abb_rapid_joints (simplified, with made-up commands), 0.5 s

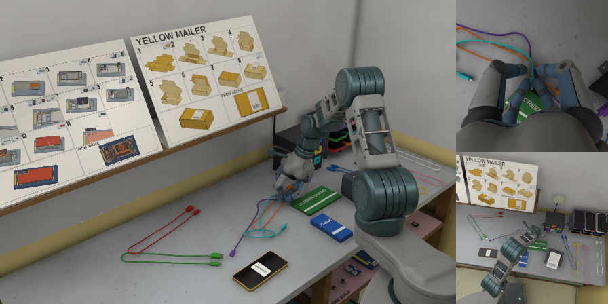R joints 33 15 37 104 -19 32 74, 548 -334 29, 26 12 -96, -32 -92 -21, 23, tips 0 -26 158, 26 0 157, 0 16 158, -16 0 158. Torso joints 578. Base. Camera 37 814 854, 48 -74 -47, -85 -53 -1
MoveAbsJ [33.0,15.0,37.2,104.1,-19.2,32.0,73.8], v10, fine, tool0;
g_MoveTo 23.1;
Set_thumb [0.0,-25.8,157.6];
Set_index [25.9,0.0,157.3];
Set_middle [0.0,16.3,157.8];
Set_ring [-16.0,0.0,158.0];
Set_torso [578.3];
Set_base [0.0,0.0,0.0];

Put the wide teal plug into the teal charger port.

MoveAbsJ [29.3,15.2,32.6,113.1,-17.8,26.9,75.3], v100, fine, tool0;
g_MoveTo 8.5;
Set_thumb [0.0,-26.3,157.4];
Set_index [26.4,0.0,157.3];
Set_middle [0.0,15.2,157.5];
Set_ring [-15.9,0.0,156.9];
Set_base [0.1,0.0,0.0];
